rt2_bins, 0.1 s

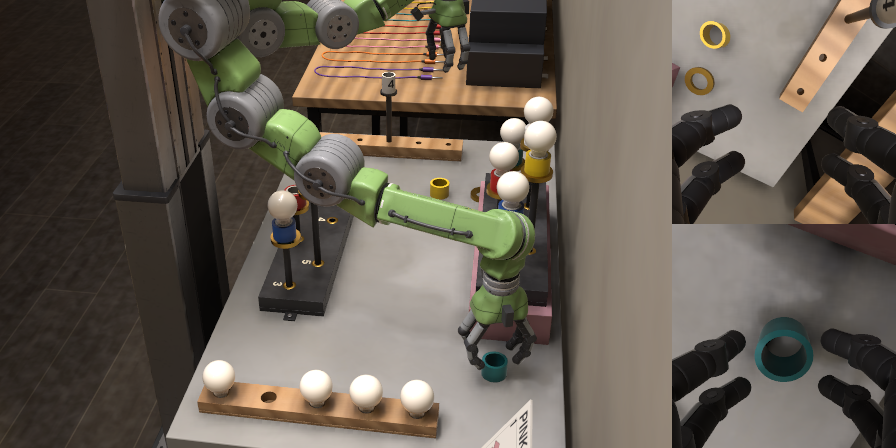R 577 -297 50, 0 0 -100, 94 34 0, 50, tips 19 -33 147, 18 33 146, -18 33 146, -18 -33 147. L 424 439 279, 0 0 -100, -50 87 0, 57, tips 19 36 147, 18 -36 146, -18 -36 146, -18 36 146. Base. Camera 559 -1496 1121, -17 81 -56, 98 18 -4

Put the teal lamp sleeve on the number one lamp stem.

0 128 128 123 128 128 129 153 128 128 128 128 128 128 128 128 128 128 128 128 128 128 128 128 128 128 139 128 128 128 128 128 128 128 128 128 128 128 128 128 128 128
